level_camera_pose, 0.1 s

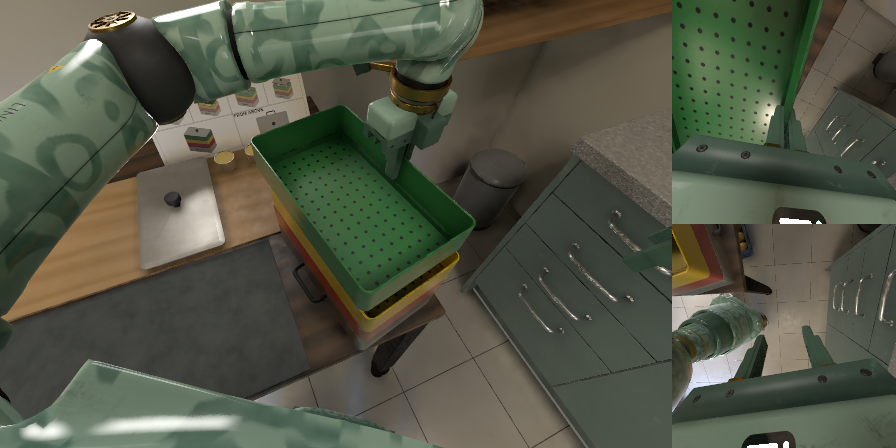R 378 312 182, -10 99 14, 84 1 54, 50. L 92 334 339, -3 100 2, 83 2 55, 3. Base. Head 12 55. Camera 1352, 0 82 57, 100 0 0
R595578295490599514584501554050 L523583335497600502583502555003 B500500500 E500500

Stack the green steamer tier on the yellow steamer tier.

R595578295490598514584501554050 L525584335496600502583502555000 E501500
